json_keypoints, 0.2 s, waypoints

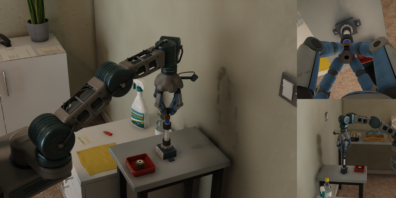R 554 -186 212, 0 0 -100, -100 -4 0, 23, tips 0 -20 157, 21 0 157, 0 21 157, -21 0 157. Base. Camera -509 -1151 1028, 62 63 -47, 71 -70 1
{"arm": {"points": [553.7, -186.0, 331.7, 575.4, -185.3, 211.8, 532.7, -187.1, 211.7], "thumb": [0.0, -20.2, 156.7], "index": [20.8, 0.0, 157.0], "middle": [0.0, 21.5, 156.6], "ring": [-20.9, 0.0, 156.5]}, "base": [0.0, 0.0, 0.000]}

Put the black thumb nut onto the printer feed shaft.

{"arm": {"points": [553.7, -186.1, 327.6, 568.1, -185.7, 207.7, 540.0, -186.9, 207.6], "thumb": [0.0, -11.7, 152.7], "index": [6.2, 0.0, 149.8], "middle": [0.0, 7.8, 150.4], "ring": [-7.4, 0.0, 149.6]}, "base": [0.1, 0.0, 0.000]}
